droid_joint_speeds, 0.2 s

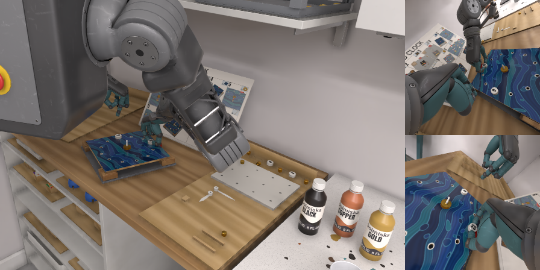R joints 26 24 -43 86 48 -55 -22, 536 -76 931, 0 0 -100, 59 81 0, 10, tips 17 29 107, 18 63 108, 7 45 63, -11 42 56. L joints 69 30 -91 72 107 -47 -54, 581 67 1009, 0 0 -100, -15 99 0, 0, tips 21 -44 80, 17 -48 125, 7 -44 74, -10 -40 66. Torso joints 622. Base. Camera -503 -438 1522, 88 15 -45, 20 -98 6

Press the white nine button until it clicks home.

[0.02, 0.06, 0.03, 0.15, 0.01, -0.12, 0.08, 0.78, 0.001, -0.027, 0.001, -0.003, 0.033, -0.004, 0.000, -0.005, 0.025, 0.000, -0.005, 0.018, 0.00, 0.00, 0.00, 0.00, 0.00, 0.00, 0.00, 1.00, 0.000, 0.000, 0.000, 0.000, 0.000, 0.000, 0.000, 0.000, 0.000, 0.000, 0.000, 0.000, 0.000, 0.000, 0.000, 0.00]
